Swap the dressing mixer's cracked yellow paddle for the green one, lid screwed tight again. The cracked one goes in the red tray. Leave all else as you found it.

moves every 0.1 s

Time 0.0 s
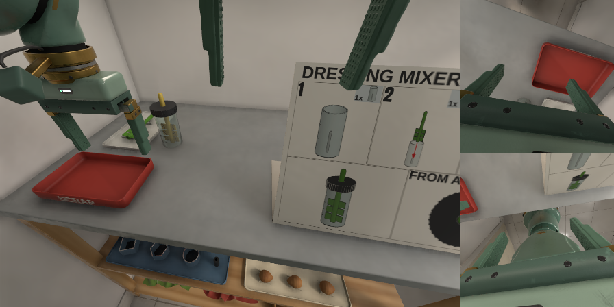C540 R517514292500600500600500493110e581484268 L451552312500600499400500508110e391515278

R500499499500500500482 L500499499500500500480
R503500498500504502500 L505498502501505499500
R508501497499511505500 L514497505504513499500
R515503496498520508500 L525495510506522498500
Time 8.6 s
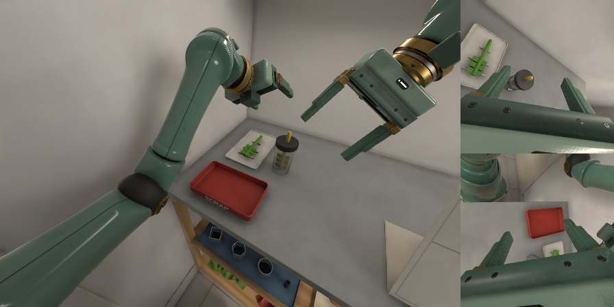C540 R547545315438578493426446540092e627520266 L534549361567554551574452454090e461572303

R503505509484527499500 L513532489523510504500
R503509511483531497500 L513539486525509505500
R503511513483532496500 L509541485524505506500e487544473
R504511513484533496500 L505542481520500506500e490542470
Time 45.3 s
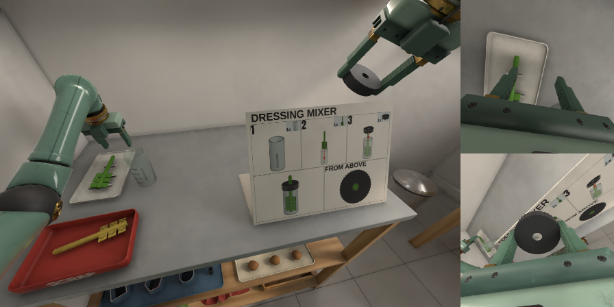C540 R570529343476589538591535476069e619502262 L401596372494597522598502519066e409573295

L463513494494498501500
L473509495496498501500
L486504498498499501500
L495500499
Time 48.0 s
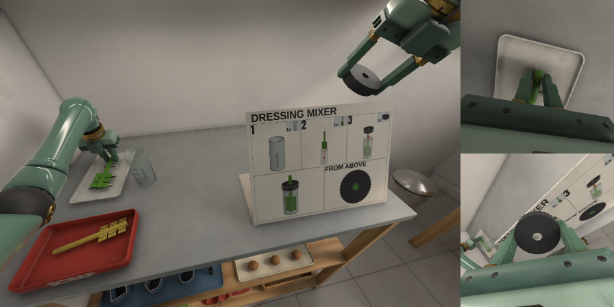C540 R570529343476589538591535476069e619502262 L391612372493598516598504521012e407573294

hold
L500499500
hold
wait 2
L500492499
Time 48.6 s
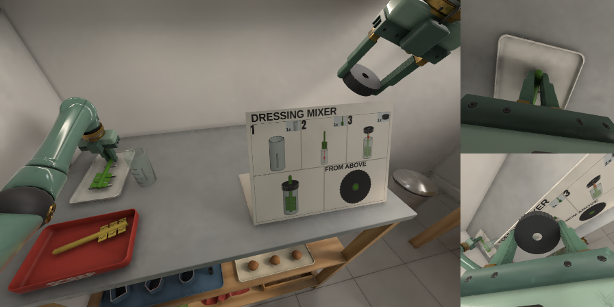C540 R570529343476589538591535476069e619502262 L391612372493598516598504521012e407573294

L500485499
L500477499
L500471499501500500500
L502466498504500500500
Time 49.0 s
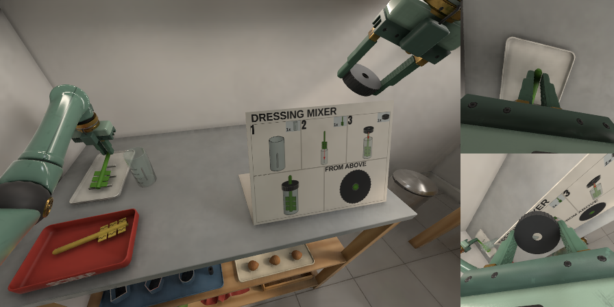C540 R570529343476589538591535476069e619502262 L391603372493598517598503521013e406570295

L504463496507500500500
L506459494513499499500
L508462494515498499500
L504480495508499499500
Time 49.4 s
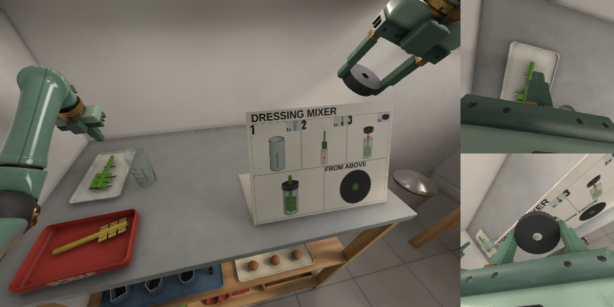C540 R570529343476589538591535476069e619502262 L394586370493594533597500523000e402573291

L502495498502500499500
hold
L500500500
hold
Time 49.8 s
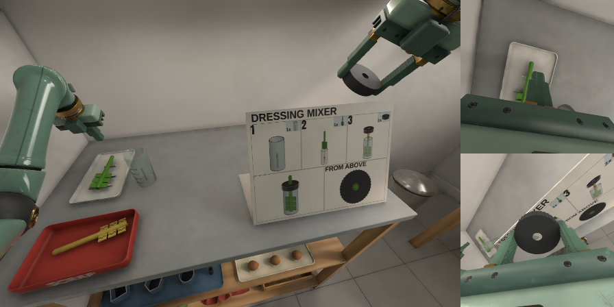C540 R570529343476589538591535476069e619502262 L394585370493593535597498523000e401573290

L500499499500500500540
L499504500498500500540
L498512500495500500540
L497520500492500501526
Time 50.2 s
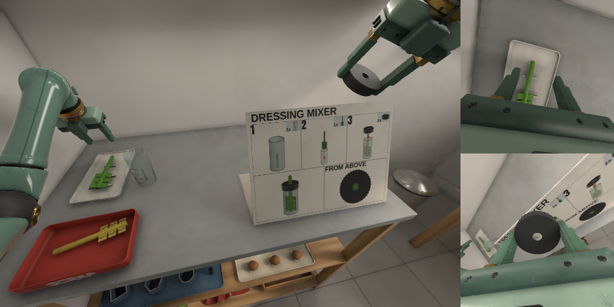C540 R570529343476589538591535476069e619502262 L393589370493595530597500523066e402572291

L495525501490500501500
L495524501490500501500
L496520500492500501500
L498513499495500500500
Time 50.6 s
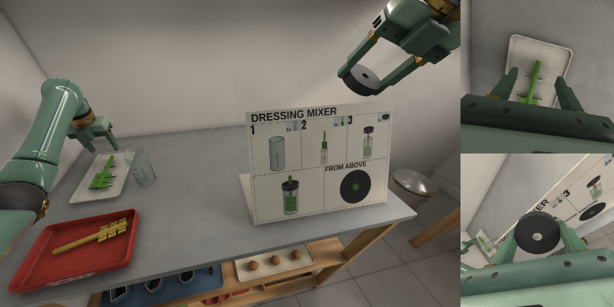C540 R570529343476589538591535476069e619502262 L391598370493598517597504523066e405570294

L499505499
hold
hold
L500500500500500500466
L500504501
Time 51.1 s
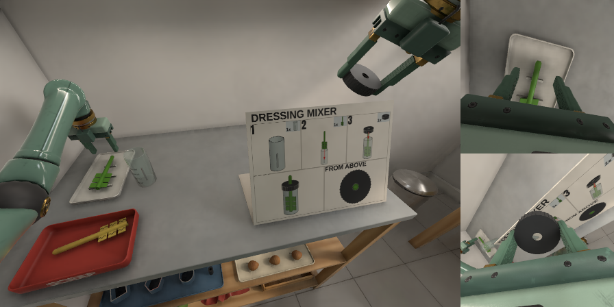C540 R570529343476589538591535476069e619502262 L391599370493598516597503522045e406570294

L500509501
L499514501
L499517501
L499518502
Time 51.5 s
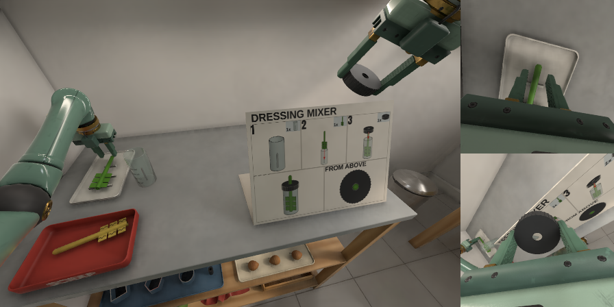C540 R570529343476589538591535476069e619502262 L391606371493598516597503522032e406571294

L499518502
L499515501501501501500
L499511501
L499505500
